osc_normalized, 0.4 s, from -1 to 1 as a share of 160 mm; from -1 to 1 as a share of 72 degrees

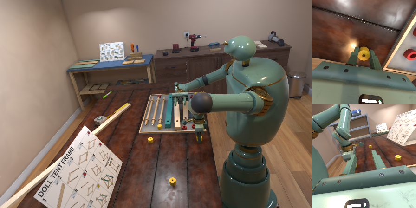R 440 -36 171, 0 100 1, 100 0 0, 46. L 335 136 21, 0 0 -100, 0 -100 0, 31. Base. Camera 393 1137 825, 15 -87 -48, -99 -10 -12

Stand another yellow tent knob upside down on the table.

[0.000, 0.000, 0.000, 0.000, 0.000, 0.000, 0.16, 0.003, 0.001, -0.023, 0.000, 0.002, 0.000, 0.16, 0.000, 0.000, 0.000]
